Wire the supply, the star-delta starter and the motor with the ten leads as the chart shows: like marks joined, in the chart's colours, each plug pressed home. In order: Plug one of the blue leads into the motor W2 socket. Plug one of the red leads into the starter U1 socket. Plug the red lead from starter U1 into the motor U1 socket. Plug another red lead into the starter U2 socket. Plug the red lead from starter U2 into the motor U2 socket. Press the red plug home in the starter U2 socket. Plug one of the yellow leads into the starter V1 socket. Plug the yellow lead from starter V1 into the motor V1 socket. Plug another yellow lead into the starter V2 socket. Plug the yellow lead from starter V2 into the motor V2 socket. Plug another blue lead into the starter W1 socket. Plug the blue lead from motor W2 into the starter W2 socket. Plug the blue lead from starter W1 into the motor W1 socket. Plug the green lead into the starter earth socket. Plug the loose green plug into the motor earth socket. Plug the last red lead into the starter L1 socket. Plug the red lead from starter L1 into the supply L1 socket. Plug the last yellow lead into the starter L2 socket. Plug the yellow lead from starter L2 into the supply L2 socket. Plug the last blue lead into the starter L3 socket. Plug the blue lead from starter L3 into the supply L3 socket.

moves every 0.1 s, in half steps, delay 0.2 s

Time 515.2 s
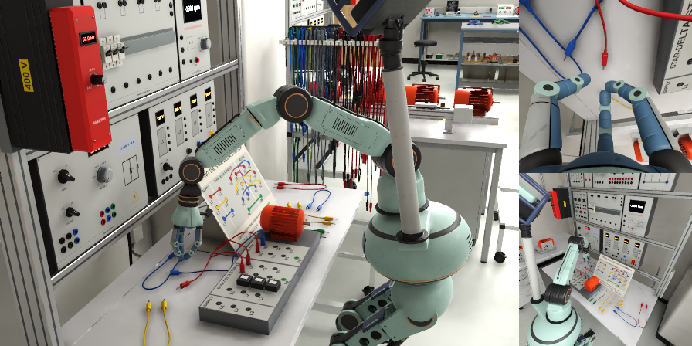C521 R440697591490598483549490414018t500467647i507504647m491505647e519596622

R504540487519460493500
R504534493511480497500
R502520499504492499500
hold
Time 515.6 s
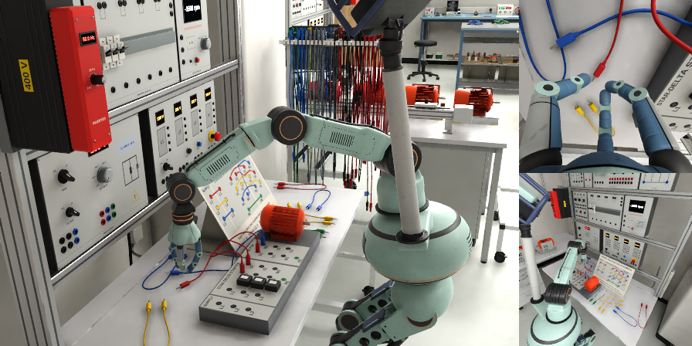C521 R441706589500600499578499437018t500467647i507504647m491505647e516608616

hold
hold
R509522513500494500500
R516542524500490500500
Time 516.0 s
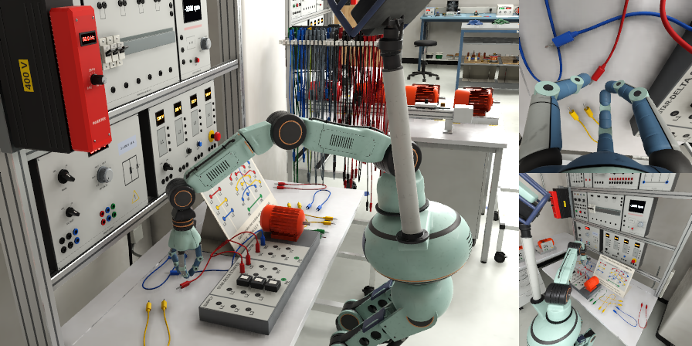C521 R441707589500600500579500439018t500467647i507504647m491505647e515608615

R511544518
R503536505
R500530500
R500524500
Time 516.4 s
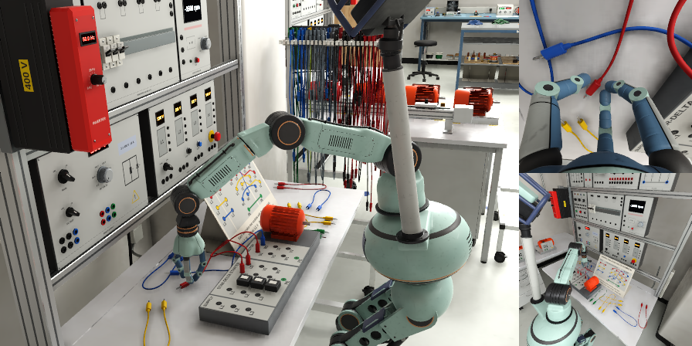C521 R444716592500600500582500443018t500467647i507504647m491505647e514610617

R500512500
Rt500499500i502500500m500501500
Ri502501501m500501501
Ri503501501m500502501
Rt500504500i497498500m503498500
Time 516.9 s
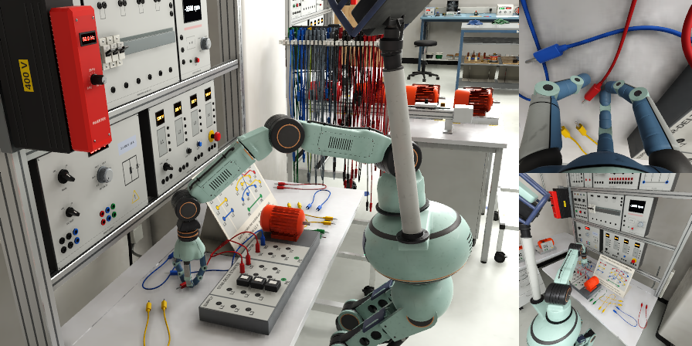C521 R443718592500600500582500443018t500467646i507504646m492505646e514611617

Rm504498500
hold
Rt500504500m504498500
R499514502t500504500i498499500
Rt500504500
Rt500504501
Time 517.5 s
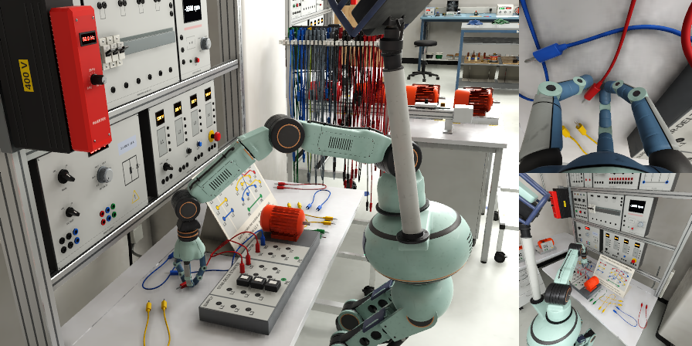C521 R444717592500600500582500443012t500472646i506503647m493503647e514611617

R499510502t500504501
R499506502t500505500
R501504502t500506499
R501500502t500503499i496499498m504498498
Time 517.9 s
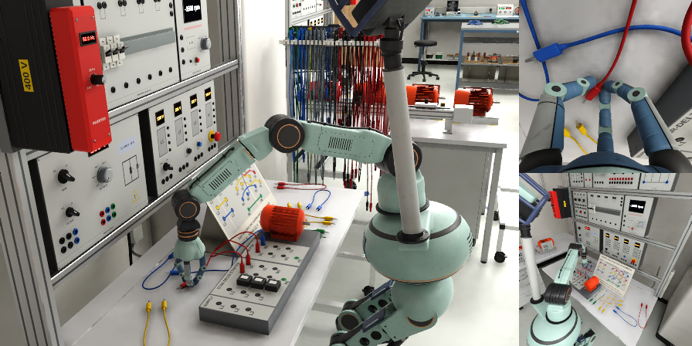C521 R443717592500600500582500443009t500476647i506503647m494503647e514611617

R499494502t500506497i490496494m510495494
R500486500t500510496i485493491m515492491
R501476498t500507497i489495493m512493493
R501470498t500503499i492498497m508496496
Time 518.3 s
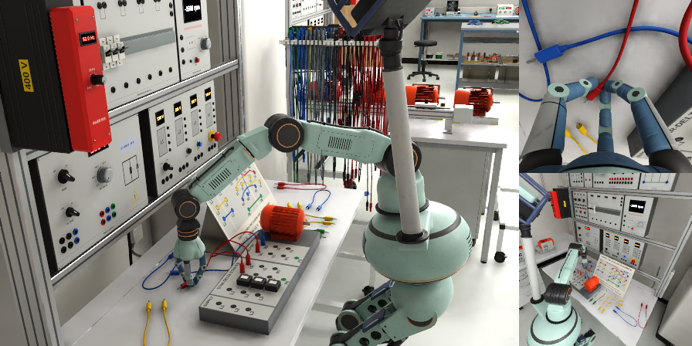C521 R443717592500600500582500443007t500479647i506502647m494503647e514611617

R500466500t500503499i492498496m509495495
R500470500t500505498i491498495m511494494
R500482500t500506498i489497494m512493493
hold
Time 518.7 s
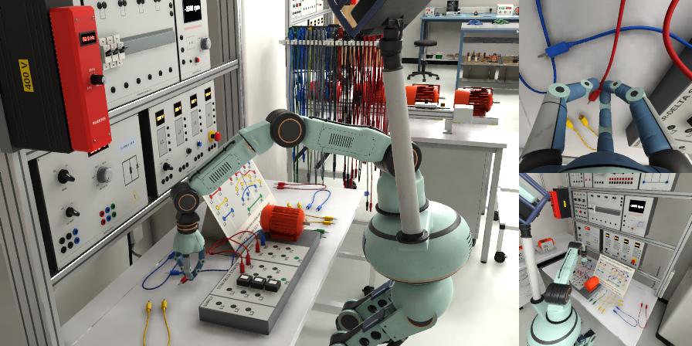C521 R444711592500600500582500443005t500481646i505500646m494503648e516607617

hold
Rt500506497i489497494m513493492
R500498500t500508497i487496493m515492491
R500482500498504501500t500511495i483494490m518490488
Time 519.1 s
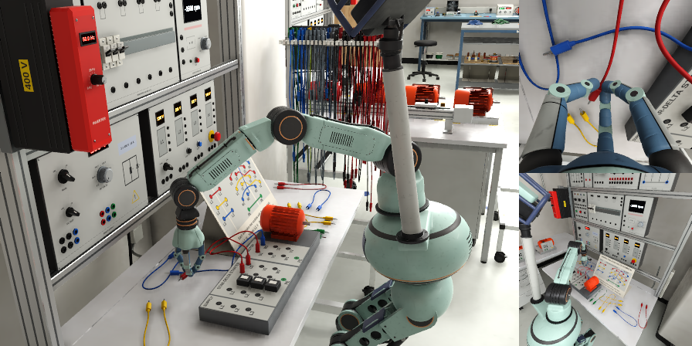C521 R444708592500600500582500443004t500481646i504499646m494503647e516606617

R499466502495512503500t500511495i483493489m519489487
R499454504484534506500t500511495i483493489
R498450506475554507500t500507497i487496493m515492491
R500448508471562508500t500503499i492499497m510495495
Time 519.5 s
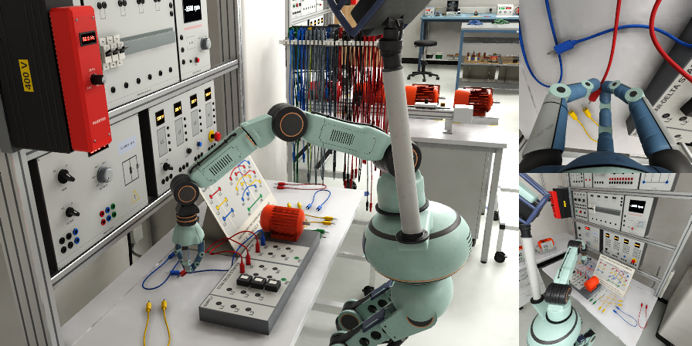C521 R443703592498600497577499436003t500482646i504498646m494503647e518599620

R500448508469562507500i492499496
R498448506467562505500t500504498
R498450506467564505500i491499495
R498452506470564504500
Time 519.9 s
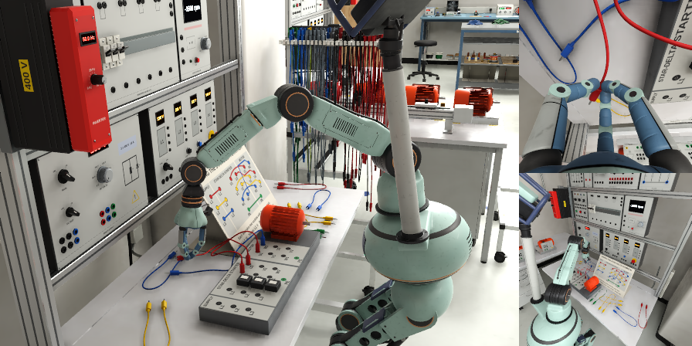C521 R443694593488597480547487412004t500482646i504499647m494503648e522589626

R500450506468562503500
R500448506468562501500
R502448507470562502500
R507448506472562502500
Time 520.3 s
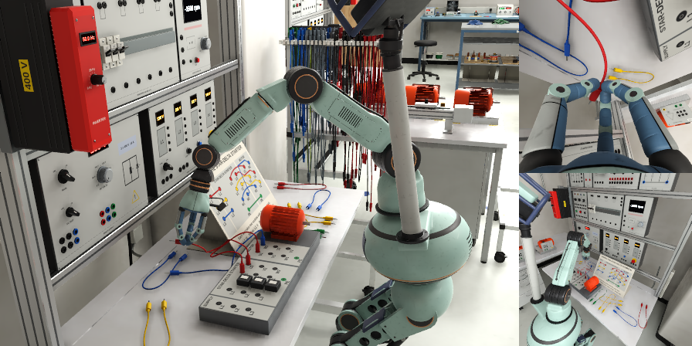C521 R442682593472590466502465406004t500482646i504499646m494503648e530578631

R510446507473564500500
R516446509471564500500
R520448510470562502500
R527450514470562502500
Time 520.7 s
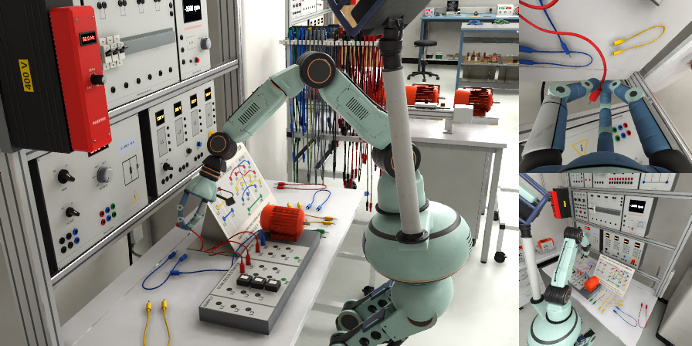C521 R443670595454582465460446426004t500482646i504499646m494503648e540568634

R537452517470564502500
R545458518468564503500
R551466519464562502500
R555474525463560504500
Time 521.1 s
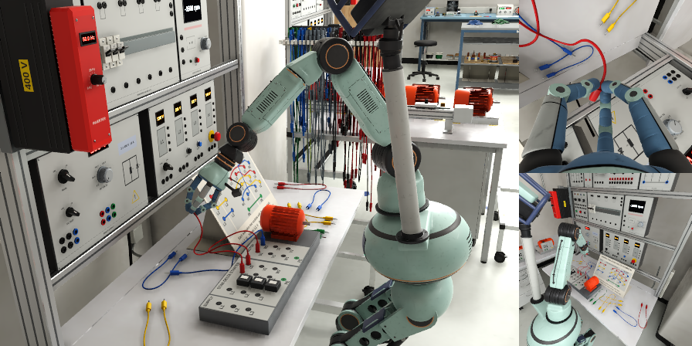C521 R450658599437573475432432473004t500482646i504499646m494503648e556557635

R557478525463558506500
R557482525458558506500
R559488526456560508500
R560494530456562508500
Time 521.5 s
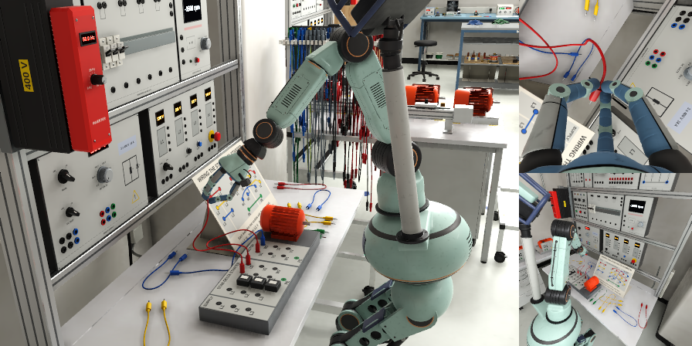C521 R460652604427566485432429519004t500482646i504499646m494503648e565552637

R559500532457562506500
R557510532459564504500
R555522531463568504500
R557532525467570505500
